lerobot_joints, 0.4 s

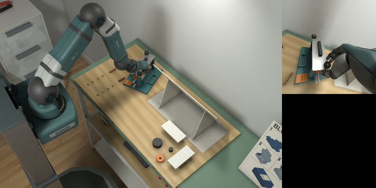R joints -10 48 118 -26 24, 573 116 141, 4 25 -97, 99 -16 0, 38, tips 14 20 124, 22 74 125, 4 73 125. Torso joints 855. Base. Camera -63 -895 1467, 33 52 -78, 83 -56 -2
{"j1.pos": -9.6, "j2.pos": 48.4, "j3.pos": 118.5, "j4.pos": -26.4, "j5.pos": 23.8, "grip.pos": 40, "thumb_x.pos": 14.0, "thumb_y.pos": 19.7, "thumb_z.pos": 123.7, "index_x.pos": 21.6, "index_y.pos": 73.7, "index_z.pos": 124.9, "middle_x.pos": 3.7, "middle_y.pos": 72.6, "middle_z.pos": 124.7, "t1.pos": 854.5, "forward.pos": 0.0, "left.pos": 0.0, "turn_left.pos": 0.0}

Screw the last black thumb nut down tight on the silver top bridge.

{"j1.pos": -9.6, "j2.pos": 48.4, "j3.pos": 118.4, "j4.pos": -26.5, "j5.pos": 23.9, "grip.pos": 34, "thumb_x.pos": 14.5, "thumb_y.pos": 22.1, "thumb_z.pos": 124.5, "index_x.pos": 21.3, "index_y.pos": 71.2, "index_z.pos": 125.7, "middle_x.pos": 3.7, "middle_y.pos": 70.6, "middle_z.pos": 125.7, "t1.pos": 854.6, "forward.pos": 0.1, "left.pos": 0.0, "turn_left.pos": -0.1}
